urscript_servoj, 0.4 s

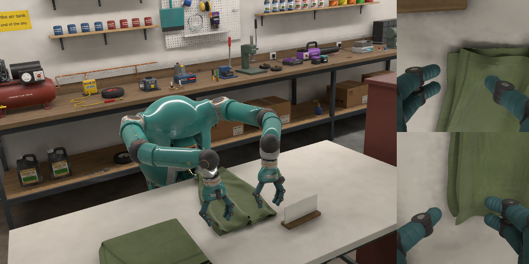R joints 111 39 -71 53 91 -89 -52, 662 -112 52, 2 7 -100, 0 100 7, 50, tips 0 -34 145, 12 33 147, -12 33 147. L joints 113 40 -76 55 -85 85 -53, 664 104 50, 5 -9 -100, -4 -100 8, 52, tips 0 35 146, 12 -35 147, -12 -35 147. Torso joints 387. Base. Camera 1673 -610 781, -86 38 -33, 43 90 -8
servoj([1.9400, 0.6853, -1.2327, 0.9316, 1.5910, -1.5542, -0.9017]) # right
rq_move(153) # right
set_thumb([0.000, -0.034, 0.145]) # right
set_index([0.012, 0.033, 0.147]) # right
set_middle([-0.012, 0.033, 0.147]) # right
servoj([1.9732, 0.6965, -1.3277, 0.9550, -1.4834, 1.4770, -0.9219]) # left
rq_move(149) # left
set_thumb([0.000, 0.035, 0.146]) # left
set_index([0.012, -0.035, 0.147]) # left
set_middle([-0.012, -0.035, 0.147]) # left
set_torso([0.387])
set_base([0.000, 0.000, 0.0000])

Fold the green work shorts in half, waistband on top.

servoj([1.9005, 0.6700, -1.2293, 0.9138, 1.5802, -1.5215, -0.9155]) # right
rq_move(151) # right
set_index([0.012, 0.033, 0.146]) # right
servoj([1.9361, 0.6841, -1.3327, 0.9466, -1.4929, 1.4404, -0.9386]) # left
rq_move(150) # left
set_index([0.012, -0.034, 0.146]) # left
set_middle([-0.012, -0.035, 0.146]) # left
